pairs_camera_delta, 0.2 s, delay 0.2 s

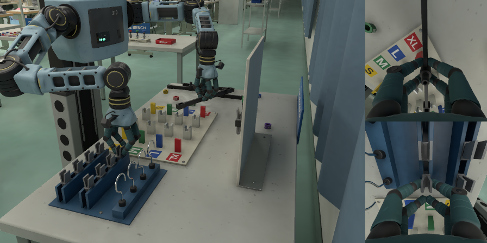R -177 78 955, 0 92 40, -95 -13 29, 9, tips 19 -12 130, 19 13 131, -19 6 128, -19 -6 128. L 93 -100 1275, -1 91 41, 65 31 -69, 2, tips 19 8 130, 19 -10 130, -19 -9 130, -19 9 130. Base. Camera 523, 0 -92 -40

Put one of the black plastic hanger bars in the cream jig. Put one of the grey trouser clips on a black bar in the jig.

R: position x=+0 y=+0 z=+0 grip=-9 thumb thumb_x=+0 thumb_y=+10 thumb_z=-4 index index_x=+0 index_y=-17 index_z=-7 middle middle_x=+0 middle_y=-8 middle_z=-4 ring ring_x=+0 ring_y=+8 ring_z=-4 | L: position x=-36 y=+30 z=-78 rotation rx=-0.5 ry=-17.1 rz=-8.0 grip=-2 thumb thumb_x=+0 thumb_y=-15 thumb_z=-7 index index_x=+0 index_y=+22 index_z=-12 middle middle_x=+0 middle_y=+22 middle_z=-12 ring ring_x=+0 ring_y=-21 ring_z=-11 | base forward=+0 left=+0 turn_left=+0.0
